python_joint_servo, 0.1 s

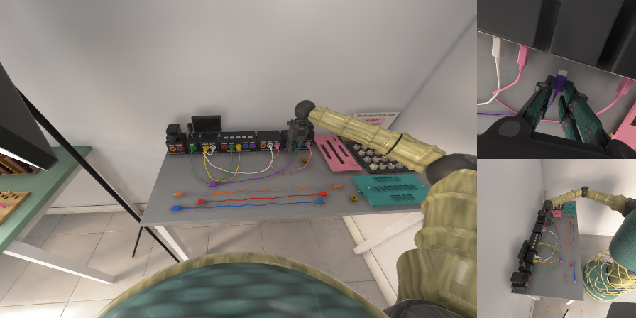R joints 81 55 97 99 -96 -89 43, 774 -323 61, 2 1 -100, 1 -100 -1, 19. Torso joints 592. Base. Camera 132 -5 643, 71 -3 -71, -5 -100 0
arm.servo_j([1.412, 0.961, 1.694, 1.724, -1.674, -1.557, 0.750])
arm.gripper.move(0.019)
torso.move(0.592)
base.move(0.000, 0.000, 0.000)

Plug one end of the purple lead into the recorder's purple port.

arm.servo_j([1.416, 0.954, 1.691, 1.708, -1.672, -1.556, 0.742])
arm.gripper.move(0.000)
